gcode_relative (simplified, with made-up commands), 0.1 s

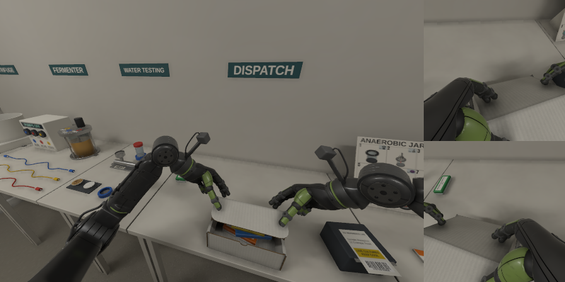R 431 -83 984, -34 64 -69, 92 8 -39, 79, tips 15 3 127, 24 96 127, 6 98 126, -10 40 63, -21 39 57. L 431 83 986, -33 -64 -69, -93 8 37, 72, tips 15 -7 127, 23 -93 127, 6 -95 125, -10 -40 62, -21 -39 56. Base. Camera 111 24 1341, 87 24 -44, 27 -96 0

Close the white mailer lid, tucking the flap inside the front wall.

T1 G91 G1 X-0.8 Y1.2 Z-3.3 A-0.7 B-3.9 C-0.1 S66.3
T1 M100 (thumb) 0.0 5.9 0.8
T1 M100 (index) 0.0 -1.8 0.1
T1 M100 (middle) -0.1 -3.3 0.2
T1 M100 (ring) 0.1 -0.4 -1.2
T2 G91 G1 X-0.2 Y-0.5 Z-3.1 A0.6 B-3.8 C0.7 S59.8
T2 M100 (thumb) 0.0 0.5 -1.1
T2 M100 (ring) 0.1 0.1 -1.7
T2 M100 (little) -0.6 -0.1 -1.6
